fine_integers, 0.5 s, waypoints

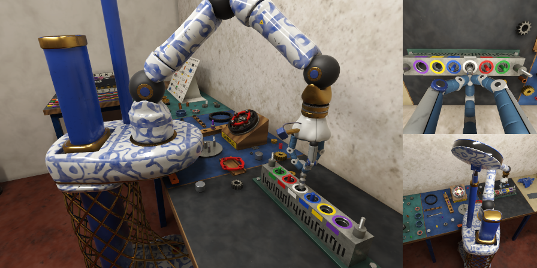R 499 -208 154, -1 0 -100, 18 98 0, 5, tips 0 -10 146, 9 5 146, -9 5 146. Base. Camera 219 -753 509, 1 91 -41, 100 -2 -4
49886,-20799,15383,-2859,-31216,-17,464,0,-998,14591,910,505,14639,-916,527,14627,0,0,0

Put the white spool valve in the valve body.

49642,-20781,13461,-2862,-31209,-21,0,0,-120,14159,-490,-95,13838,569,-184,13734,3,-1,1
